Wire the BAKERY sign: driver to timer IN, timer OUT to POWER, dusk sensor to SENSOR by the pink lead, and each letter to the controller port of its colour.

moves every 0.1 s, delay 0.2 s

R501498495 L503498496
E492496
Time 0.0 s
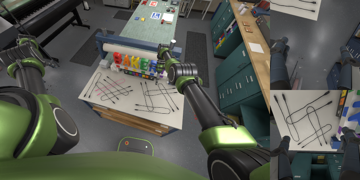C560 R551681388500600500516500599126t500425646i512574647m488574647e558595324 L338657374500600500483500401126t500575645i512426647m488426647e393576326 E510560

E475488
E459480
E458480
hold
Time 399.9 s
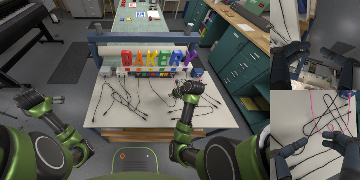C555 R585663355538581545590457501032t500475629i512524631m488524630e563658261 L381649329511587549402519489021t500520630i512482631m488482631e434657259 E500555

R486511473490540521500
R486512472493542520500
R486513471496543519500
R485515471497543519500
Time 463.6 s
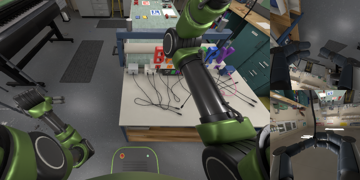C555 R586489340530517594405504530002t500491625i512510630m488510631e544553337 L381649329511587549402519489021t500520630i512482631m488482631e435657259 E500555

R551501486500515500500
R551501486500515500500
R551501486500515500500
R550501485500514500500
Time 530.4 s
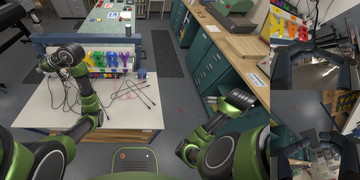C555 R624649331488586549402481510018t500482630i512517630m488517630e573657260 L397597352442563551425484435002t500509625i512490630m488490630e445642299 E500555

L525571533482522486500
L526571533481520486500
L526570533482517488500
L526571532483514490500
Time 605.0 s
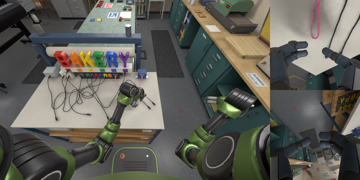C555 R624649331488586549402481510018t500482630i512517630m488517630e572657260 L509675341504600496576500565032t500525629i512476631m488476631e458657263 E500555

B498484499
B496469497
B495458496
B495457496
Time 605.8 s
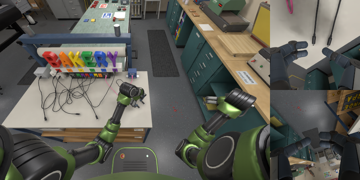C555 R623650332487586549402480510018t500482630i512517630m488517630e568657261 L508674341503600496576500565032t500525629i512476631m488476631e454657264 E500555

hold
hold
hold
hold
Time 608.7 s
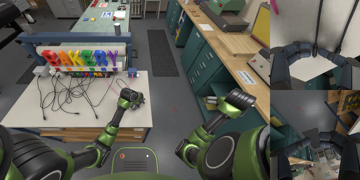C555 R624649331488586549402481510018t500482630i512517630m488517630e572657260 L509688341504600495577500564014t500515627i512484629m488484629e456658259 E500555

hold
Lt500505504i500496503
hold
Lt500506505i500495503m500498501
Lt500507505
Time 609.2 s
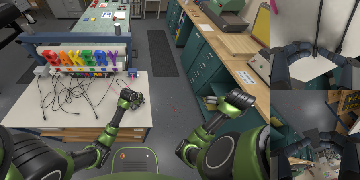C555 R624649332488586549402481510018t500482630i512517630m488517630e572657261 L509688341504600496577499564016t500516627i512484629m488483630e456658259 E500555

Li500494503
Lt500508506i500495504
Lt500501504i500501503m500503501
Lt500498502i500503501m500505500
Lt500497502i500504501
Lt500496501i500505500m500506499
Lt500496501i500505500m500505500
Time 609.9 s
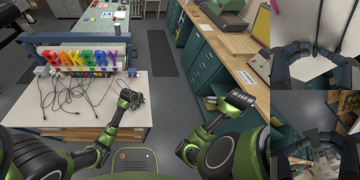C555 R624649332488586549402481510018t500482630i512517630m488517630e572657261 L509687342504600497577499564015t500516629i512484630m488484631e456658259 E500555

Li500504501m500505500
Lt500502502i500499501m500501500
L498507497t500499500i500501500m500502499
Lt500496498i500502498m500503497
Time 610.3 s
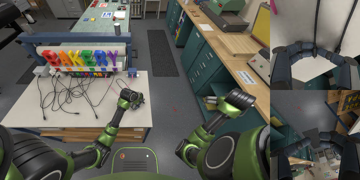C555 R624649332488586549402481510018t500482630i512517630m488517630e572657260 L509687341504600497577499564007t500512628i512488630m488488631e455658259 E500555

Lt500495498i500503499m500505497
Li500503499
Lm500504498
hold
hold
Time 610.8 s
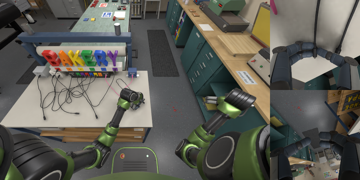C555 R624649332488586549402481510018t500482630i512517630m488517630e572657260 L509688341504600496577499564005t500511627i512489629m488489630e456658259 E500555

L498503498t500497500i500502500m500503499
L498500498t500498500i500501500
L499498499
L499496499t500498500i500501500m500502499
L499495500i500501500
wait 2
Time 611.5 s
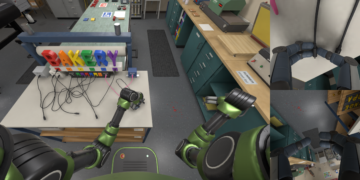C555 R624649331488586549402481510018t500482630i512517630m488517630e572657260 L509687341504600495577500564006t500512628i512489629m488489630e456658259 E500555

hold
hold
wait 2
Lt500493496i500505498m500506497
Lt500486490i500511494m500512493
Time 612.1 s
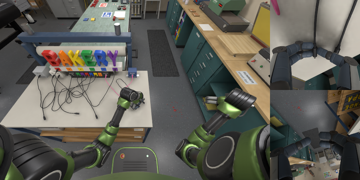C555 R624649331488586549402481510018t500482630i512517630m488517630e572657260 L509686341504600495577500564006t500512628i512488630m488488630e456658259 E500555

Lt500481484i500516490m500517489
Lt500481485i500516490m500517489
Lt500483487
Lt500485490i500515491m500517490
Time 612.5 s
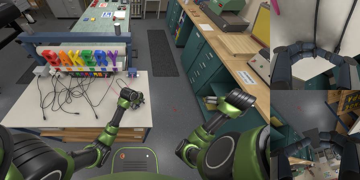C555 R624649331488586549402481510018t500482630i512517630m488517630e572657260 L509686341504600495577500564002t500508625i512490629m488489630e456658259 E500555

hold
Lt500484489
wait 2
L499496499
L499492499
L500486499
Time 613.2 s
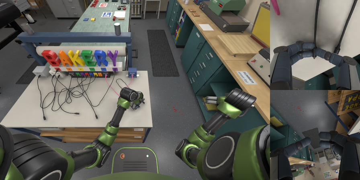C555 R624649331488586549402481510018t500482630i512517630m488517630e572657260 L509686341504600495577500564002t500508625i512490630m488489630e456658259 E500555

L500479499501501500500
L500468500503505501500
L500455502506511503500
L500440504511519505500
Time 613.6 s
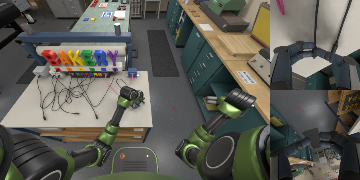C555 R624649331488586549402481510018t500482630i512517630m488517630e572657260 L509682341504600496577500564002t500508625i512490630m488489630e456658260 E500555

L500429506516526507500
L499425506520531510500
L499427506523534512500
L498434505524536515500
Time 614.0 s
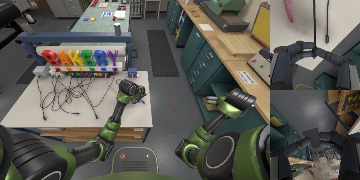C555 R624649331488586549402481510018t500482630i512517630m488517630e572657260 L509664343499600508588497547001t500508625i512490630m488489630e460657265 E500555

L497441505524536516500
L496448505524536518500
L495454505525535519500
L495459505528533518500
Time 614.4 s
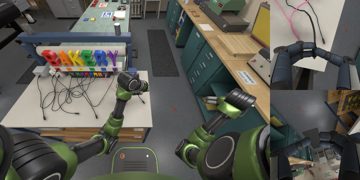C555 R624649331488586549402481510018t500482630i512517630m488517630e572657260 L508643346492593536599505510001t500508625i512490630m488489630e465654273 E500555

L494463504530531517500
L495466504532529517500
L496468506533528518500
L498471509533527520500
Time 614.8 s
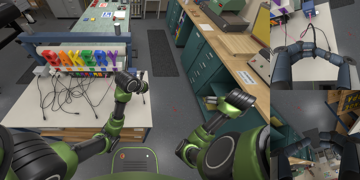C555 R624649331488586549402481510018t500482630i512517630m488517630e572657260 L507630348493576565594527479001t500508625i512490630m488489630e467653274 E500555

L501472513532525522500
L502475515532523525500
L503475516531521528500
L502477515530520531500
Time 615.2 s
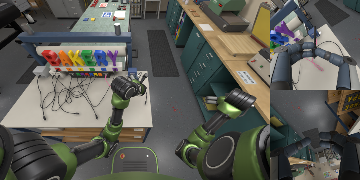C555 R624649331488586549402481510018t500482630i512517630m488517630e572657260 L507620352501548588577556468001t500508625i512490630m488489630e465655269 E500555

L502478513529518533500
L500479511527517535500
L499479509526515536500
L497479508523514538500
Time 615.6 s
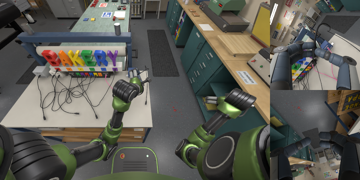C555 R624649331488586549402481510018t500482630i512517630m488517630e572657260 L508612358510520598547586478001t500508625i512490630m488489630e464656266 E500555

L496479507521513540500
L495479506518511542500
L494478505515510543500
L493477505512509544500
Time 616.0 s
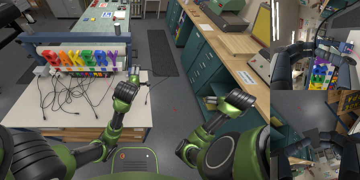C555 R624649331488586549402481510018t500482630i512517630m488517630e572657260 L507605361522502598505600497001t500508625i512490630m488489630e464656265 E500555

L492476504509509545500
L491474504507509546500
L489472503505508546500
L487469501502508546500
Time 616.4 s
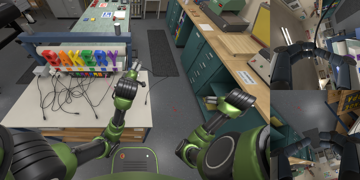C555 R624649331488586549402481510018t500482630i512517630m488517630e572657260 L506598362531502595458590512001t500508625i512490630m488489630e467654269 E500555

L485466500500508546500
L481462497498509546500
L478458496497510545500
L476452496499511545500
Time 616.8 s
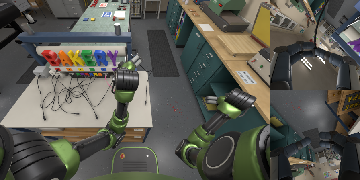C555 R624649331488586549402481510018t500482630i512517630m488517630e572657260 L502588363536517592422559520001t500508625i512490630m488489630e475649279 E500555

L477446498502511543500
L480437501504509536500
L484431504504507527500
L489435504503504516500
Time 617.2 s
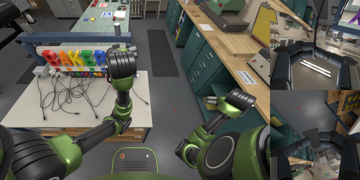C555 R624649331488586549402481510018t500482630i512517630m488517630e572657260 L495574362534535587406517530001t500508625i512490630m488489630e483638294 E500555

L492447502
L495466500
L497482499
hold
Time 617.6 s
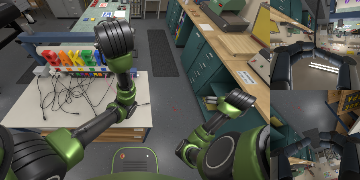C555 R624649331488586549402481510018t500482630i512517630m488517630e572657260 L492555364531538587406498534001t500508625i512490630m488489630e490621307 E500555

hold
hold
hold
hold
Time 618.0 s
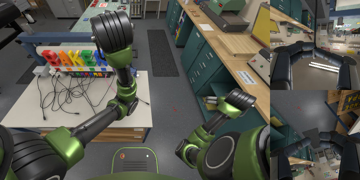C555 R624649331488586549402481510018t500482630i512517630m488517630e572657260 L492552364531538587406498534001t500508625i512490630m488489630e491617310 E500555

hold
hold
hold
hold
